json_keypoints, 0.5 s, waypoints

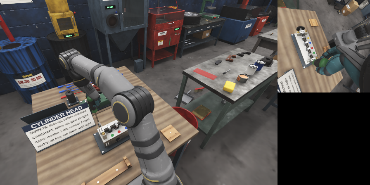R 507 51 310, 37 15 -92, -83 -38 -40, 28, tips 13 20 104, 20 59 106, 5 61 105. Base. Camera 11 113 753, 64 -41 -65, -54 -84 0
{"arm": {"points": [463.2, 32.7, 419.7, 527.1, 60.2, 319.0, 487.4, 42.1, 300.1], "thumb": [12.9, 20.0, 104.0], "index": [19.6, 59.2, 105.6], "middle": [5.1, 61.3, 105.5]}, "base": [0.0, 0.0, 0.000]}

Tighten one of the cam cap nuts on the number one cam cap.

{"arm": {"points": [469.4, 22.0, 420.0, 525.8, 65.9, 320.4, 490.8, 36.4, 300.2], "thumb": [12.9, 18.9, 104.0], "index": [19.7, 60.2, 105.6], "middle": [5.1, 62.4, 105.5]}, "base": [0.0, -0.1, 0.000]}
